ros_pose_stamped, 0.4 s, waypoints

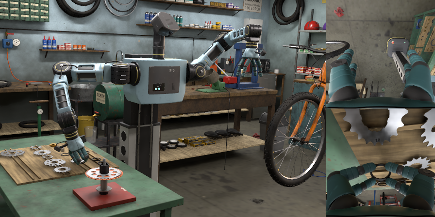R 155 -470 32, 0 32 -95, -100 7 2, 16, tips 19 -16 109, 19 16 109, -19 18 110, -19 -18 110. L 352 368 444, 0 0 -100, 0 -100 0, 112, tips 19 66 131, 19 -66 131, -19 -66 131, -19 66 131. Base. Camera 1721 -1132 595, -81 57 -17, 57 82 4
right_pose: {position: {x: 0.1553, y: -0.4695, z: 0.0321}, orientation: {x: -0.672, y: 0.723, z: 0.116, w: 0.111}}
right_gripper: {position: 0.0159}
right_thumb: {thumb_x: 0.0186, thumb_y: -0.0161, thumb_z: 0.1085}
right_index: {index_x: 0.0186, index_y: 0.0159, index_z: 0.1088}
right_middle: {middle_x: -0.0186, middle_y: 0.0182, middle_z: 0.1095}
right_ring: {ring_x: -0.0186, ring_y: -0.0183, ring_z: 0.1097}
left_pose: {position: {x: 0.3519, y: 0.3684, z: 0.4443}, orientation: {x: 1.000, y: 0.000, z: -0.001, w: 0.000}}
left_gripper: {position: 0.1117}
left_thumb: {thumb_x: 0.0186, thumb_y: 0.0661, thumb_z: 0.1311}
left_index: {index_x: 0.0186, index_y: -0.0661, index_z: 0.1310}
left_middle: {middle_x: -0.0186, middle_y: -0.0661, middle_z: 0.1310}
left_ring: {ring_x: -0.0186, ring_y: 0.0661, ring_z: 0.1311}
base: {forward: 0.0000, left: 0.0000, turn_left: 0.000}

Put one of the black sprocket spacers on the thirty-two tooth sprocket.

right_pose: {position: {x: 0.2786, y: -0.4888, z: 0.1195}, orientation: {x: -0.676, y: 0.727, z: 0.087, w: 0.081}}
right_gripper: {position: 0.0012}
right_thumb: {thumb_x: 0.0186, thumb_y: -0.0141, thumb_z: 0.1075}
right_index: {index_x: 0.0186, index_y: 0.0125, index_z: 0.1064}
right_middle: {middle_x: -0.0186, middle_y: 0.0127, middle_z: 0.1064}
right_ring: {ring_x: -0.0186, ring_y: -0.0129, ring_z: 0.1063}
left_pose: {position: {x: 0.3521, y: 0.3682, z: 0.4443}, orientation: {x: 1.000, y: 0.000, z: 0.000, w: 0.000}}
